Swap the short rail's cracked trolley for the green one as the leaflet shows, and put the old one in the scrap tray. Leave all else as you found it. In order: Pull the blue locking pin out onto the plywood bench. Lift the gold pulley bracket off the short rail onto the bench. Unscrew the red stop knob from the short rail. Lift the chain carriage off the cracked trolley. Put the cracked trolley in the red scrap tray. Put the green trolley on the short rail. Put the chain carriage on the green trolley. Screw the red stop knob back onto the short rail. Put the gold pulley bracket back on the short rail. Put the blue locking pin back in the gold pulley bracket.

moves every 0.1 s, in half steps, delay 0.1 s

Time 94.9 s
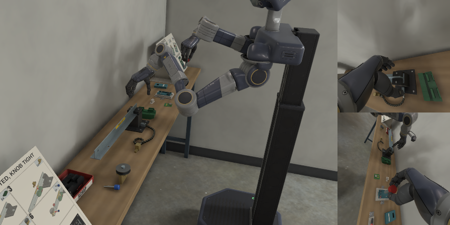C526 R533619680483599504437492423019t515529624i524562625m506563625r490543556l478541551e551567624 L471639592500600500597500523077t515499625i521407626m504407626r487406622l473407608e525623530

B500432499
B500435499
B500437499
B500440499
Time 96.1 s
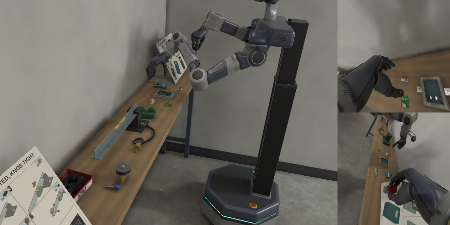C526 R553619752483599504436492424019t515529624i524562625m506563625r490543556l478541551e571567699 L490639664500600500598500522077t515499625i521407626m504407626r487406622l473407608e545623606

B501477499
B500482499
B500487500
B500492500
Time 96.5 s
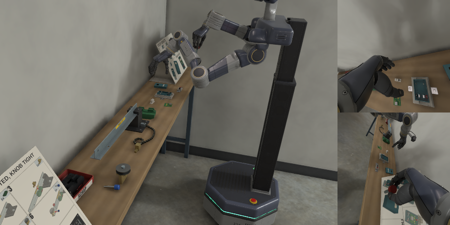C526 R555619760483599504436492424019t515529624i524562625m506563625r490543556l478541551e573567706 L492639672500600500598500522077t515499625i521407626m504407626r487406622l473407608e547623613

hold
hold
L500500491500498500500
L494506472500484500500
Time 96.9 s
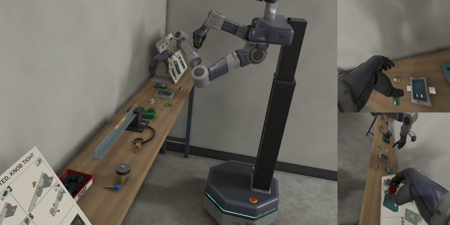C526 R555619761483599504436492424019t515529624i524562625m506563625r490543556l478541551e574567708 L492639673500600500598500522077t515499625i521407626m504407626r487406622l473407608e547623615

L491510450500470500500
L489512440500466500500
L490512438500464500500
L488514437500464500500
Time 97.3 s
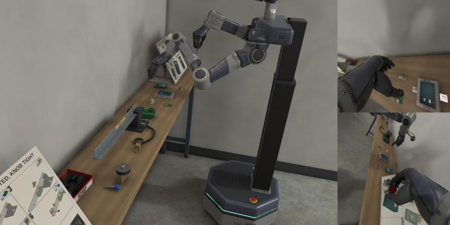C526 R555619761483599504436492424019t515529624i524562625m506563625r490543556l478541551e574567708 L489642660500600501589500546077t515499625i521407626m504407626r487406622l473407608e549626612

L487514439500464500500e503500486
L487514439499464502500
L488512437499464502500
L488512437500464500500
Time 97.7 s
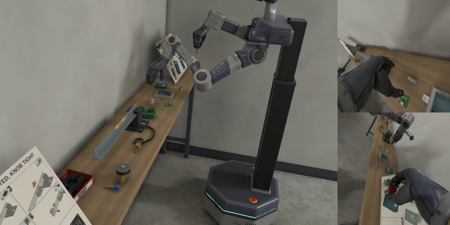C526 R555619761483599504436492424019t515529624i524562625m506563625r490543556l478541551e574567708 L487645648500600501576500565077t515499625i521407626m504407626r487406622l473407608e550626609

L487512439498462499500
Rt502519495 L487514439498464499500
L487514439500464500500
L488512437500464500500e498492492
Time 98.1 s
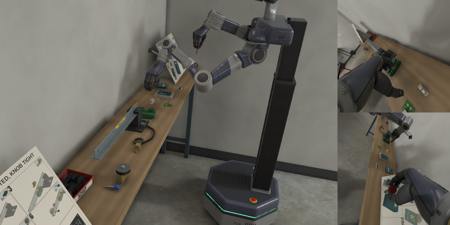C526 R555619761483599504436492424019t515529624i524562625m506563625r490543556l478541551e574567708 L483648633500600501552499586077t515499625i521407626m504407626r487406622l473407608e551627607

L490512438499464502500e498490492
L487512439499464502500e496490495
L487514439500464500500
L488516442500468500500
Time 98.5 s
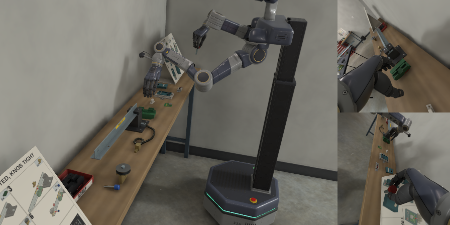C526 R555619761483599504436493424019t515529625i524562625m506563625r490543556l478541551e574567708 L480651621500600500530500596077t515499625i521407626m504407626r487406622l473407608e550626605

L489520444499472502500
Rt502518494i498491497m500491496 L491528450499482502500
L493532458500492500500
L496526473500496500500
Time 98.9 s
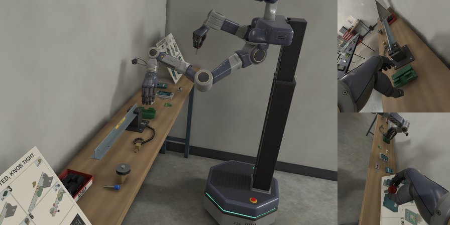C526 R555619761483599504436493424019t515529625i524562625m506563625r490543556l478541551e574567708 L477657609500600501513499599077t515499625i521407626m504407626r487406622l473407608e550625605

L499516486
Rt501520494i498490497m499490496 L501506494
L503502499
hold
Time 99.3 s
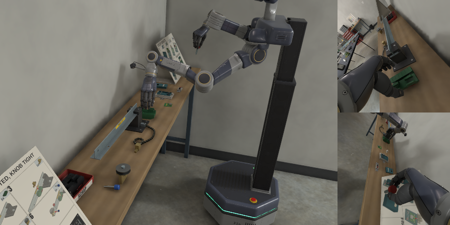C526 R555619761483599504436493424019t515529624i524562625m506563625r490543556l478541551e574567708 L477660606500600501511499599077t515499625i521407626m504407626r487406622l473407608e551626604

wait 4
L504498502
hold
L504498502
hold
hold
L503522504498502499500
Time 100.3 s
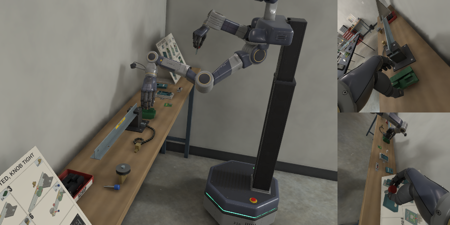C526 R555619761483599504436493424019t515529624i524562625m506563625r490543556l478541551e574567708 L477660606500600500511500599077t515499625i521407626m504407626r487406622l473407608e551626604

L503548504
L504554502
L504546502
L504534502
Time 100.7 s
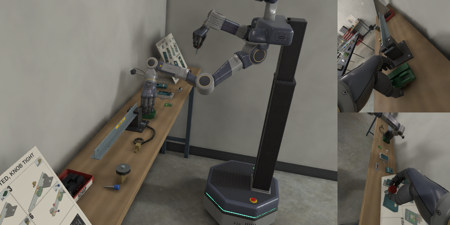C526 R555619761483599504436493424019t515529624i524562625m506563625r490543556l478541551e574567708 L477670607501600500512500599077t515499625i521407626m504407626r487406622l473407608e553630605

L504522500
L503510499
Le497492496
hold
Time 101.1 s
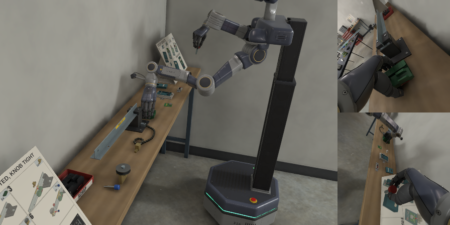C526 R555619761483599504436493424019t515529624i524562625m506563625r490543556l478541551e574567708 L477675607500600500512500599077t515499625i521407626m504407626r487406622l473407608e554631605

Lt500497500i500504500m500504500r500503500l500505501
Lt500489500i500511500m500512500r500511500l500512501
Li500511500r500511500l500508501
Lt500490500i500510500m500506500r500511500l499501499
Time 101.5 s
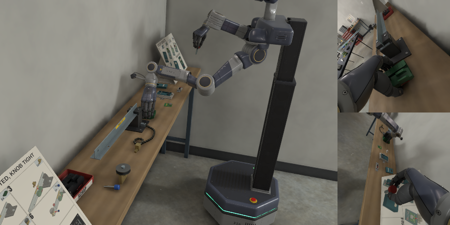C526 R555619761483599504436493424019t515529624i524562625m506563625r490543556l478541551e574567708 L477674607500600500512500599064t515493625i521414626m504415626r488413622l473416610e554631605

Lt500498500i500505500m500505500r500505500l499501499
Lt500501500i500501500m500501500r500506500l500505500
Lt500487499i500506499m500504499
Lt501472495i500512498m500506498l500503500
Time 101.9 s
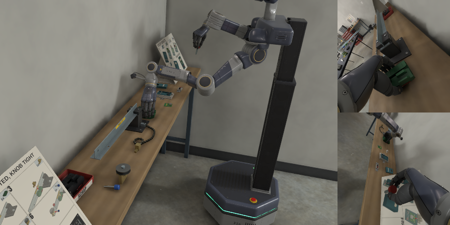C526 R555619761483599504436493424019t515529624i524562625m506563625r490543556l478541551e574567708 L477674606500600500512500599057t515491625i521419626m504419626r487421622l473420609e554631605

Lt502463491i499517497m501509497r500505499
Lt502465492
Lt501467492i500520497m501512498l500504500
Lt500472494i500517498m500511499r501505499
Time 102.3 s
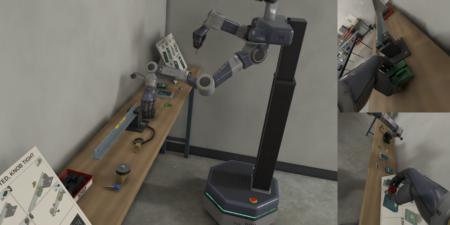C526 R555619761483599504436493424019t515529624i524562625m506563625r490543556l478541551e574567708 L477674607500600500512500599052t516487625i520420625m504420625r487421622l473421609e554631605

Lt500477496i500514498m500509499r501504499l500503500
L504492502t499484498i500510499m500506499r500502500l500501500
L504464502t498488498i500507499m500504499
Rt500520494i499490497m500491497 L504434502500502500500t498491499i500505500r500501500
L505424507500506500500t498492500
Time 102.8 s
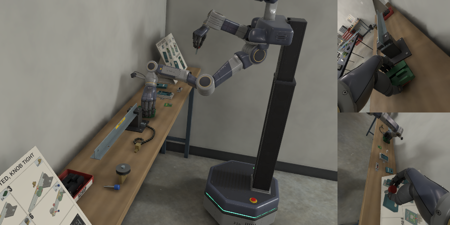C526 R555619761483599504436493424019t515529624i524562625m506563625r490543556l478541551e574567708 L477670607500600500512500599054t516489624i521420625m504421625r487421622l472424609e553629604

L509434516500512500500t499486499i500506500
L514452528500520500500t499480498i500509499m501505499r500502500
Rt502518494i498491497 L519468537500526500500t500474496i500511498m501507499r500503500
L521480545500530500500i500512498
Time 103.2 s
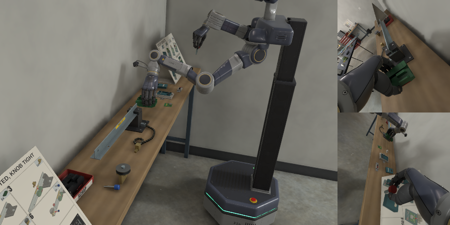C526 R555619761483599504436493424019t514529624i524562625m506564626r490543556l478541551e574567708 L478658610500600500521500598054t515489625i521421626m504421625r487421622l473424609e552627603

Rt502517495i498492497m500491496 L523484551500534500500t500476496i500511498
L523484551500536500500t500478497e508508493
Rt502518495i498491497m500490496 L523486551500536500500t500480497i499510499m500506499e506504492
Rt502519494 L523486551500536500500t499482498i499509499
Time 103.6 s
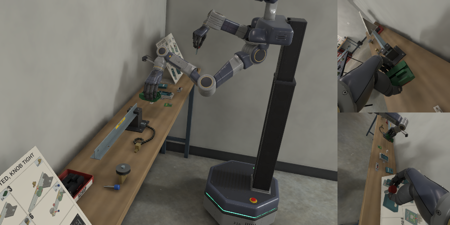C526 R555619761483599504436493424019t514529624i524562625m506564625r490543556l478541551e574567708 L483654620500600500545500589053t515489625i521421625m504421626r487421622l472423609e555630601

Rt503520494 L525486552500536500500t499483498i500508499m500505499
L523484551500536500500
L523484551501536498500t499482498i500509499
L525486552501534498500
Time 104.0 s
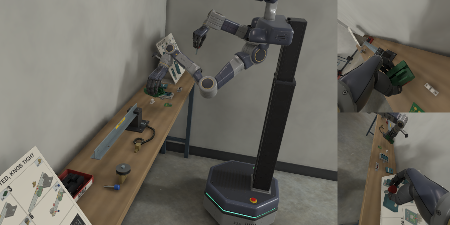C526 R555619761483599504436493424019t514529624i524562625m506564625r490543556l478541551e574567708 L487652631500600499568501574053t515489625i521421625m504421626r487421622l472423609e556632600

L525486552500534500500
L522484552500536500500e498498499
L522484552500536500500e496494498
L523484551500536500500e497496501
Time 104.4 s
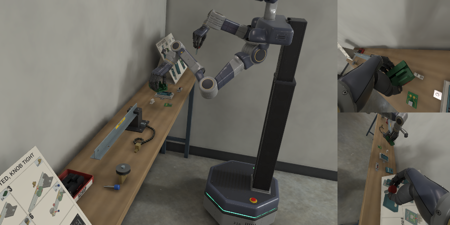C526 R555619761483599504436493424019t515529624i524562625m506564625r490543556l478541551e574567708 L492649643500600499585500553053t515489625i521421625m504421626r487421622l472423609e556632601

L523484551502536501500e496498503
L523486551500536500500e495498504
L523486551500536500500e494496506
L525486552500536500500e494496506
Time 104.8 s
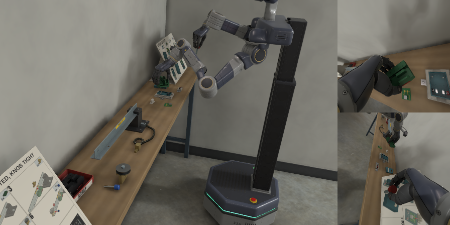C526 R555619761483599504436493424019t515529624i524562625m506564625r490543556l478541551e574567708 L496646654500600499596501528053t515489625i521421625m504421626r487421622l472423609e556632601

L523484551500536500500e494494508
L523484551500536500500e493494510
L523484551503534499500e493494510
L524486549503534499500e492494511
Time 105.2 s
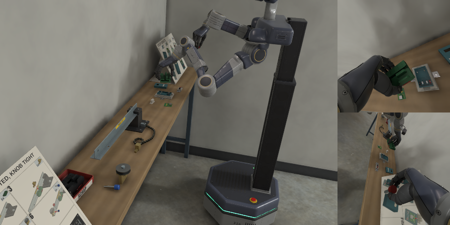C526 R555619761483599504436492424019t515529624i524562625m506564625r490543556l478541551e574566708 L501643665499600499600501501053t515489625i521421625m504421626r487421622l472423609e554631603

L520486543500532500500e491492509
L515490531500522500500
L511494522500514500500
L506496510
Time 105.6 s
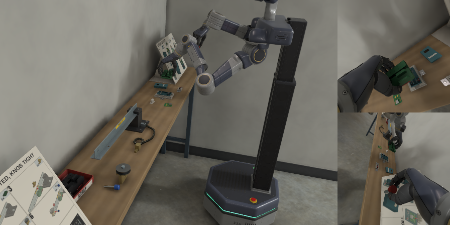C526 R555619761483599504436492424019t515529624i524562625m506564625r490543556l478541551e574567708 L504641674500600499598500479053t515489625i521421625m504421626r487421622l472423609e553629604

hold
L503498499502500501500
hold
hold
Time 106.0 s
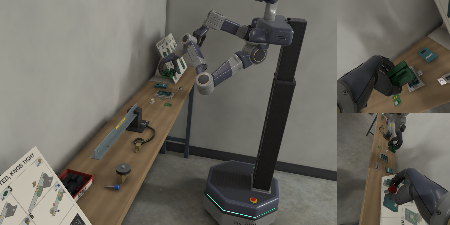C526 R555619761483599504436492424019t515529624i524562625m506564625r490543556l478541551e574567708 L505641676499600500597501476053t515489625i521421625m504421626r487421622l472423609e553629605

hold
hold
hold
L501498498
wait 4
B500504500
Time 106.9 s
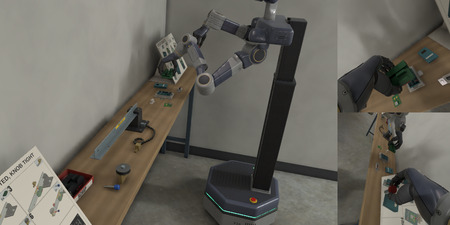C526 R555619761483599504436492424019t515529624i524562625m506564625r490543556l478541551e574567708 L505641675499600500597501476053t515489625i521421625m504421626r487421622l472423609e553629605

B500509500
B500514500
B500519500
B500524500
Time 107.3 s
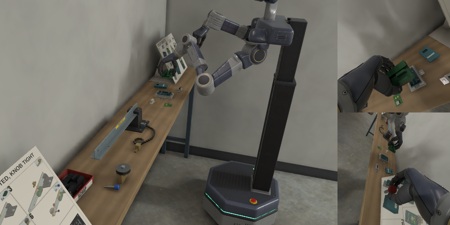C526 R554619758483599504436492424019t515529624i524562625m506564625r490543556l478541551e573567705 L504641673499600500597501476053t515489625i521421625m504421626r487421622l472423609e552629601

B500528500
B500532500
B500537500
B500541500
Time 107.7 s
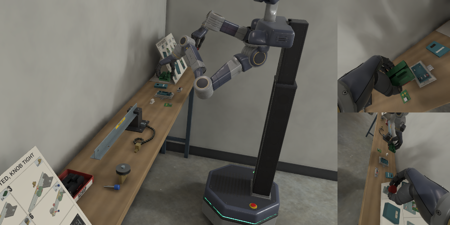C526 R551619745483599504436492424019t515529624i524562625m506564625r490543556l478541551e568567689 L500641659499600500597501476053t515489625i521421625m504421626r487421622l472423609e548629586

L502500496 B500545501
Rt504520494 B500548501
B500552500
B500555500
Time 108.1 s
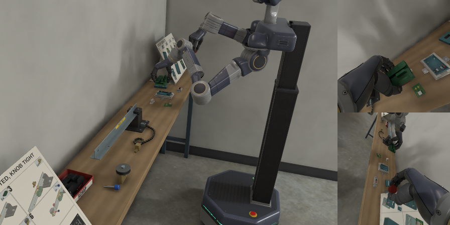C526 R545619725483599504436492424019t515529624i524562625m506563625r490543556l478541551e563567669 L495641639499600500597501476053t515489625i521421625m504421626r487421622l472423609e542630565

B499558500
B499560501
Rt501520494 B500563501
B500565500
